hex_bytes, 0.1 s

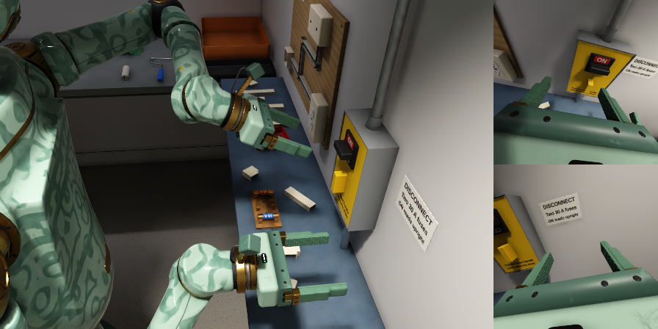R 137 503 396, 99 0 11, 11 0 -99, 90. L 104 417 630, 90 42 9, 10 0 -99, 90. Base. Camera 700, 1 61 79, 100 -1 0

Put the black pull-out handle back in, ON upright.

8008008008008008002E67F07807E280A8137FE2EC800800800
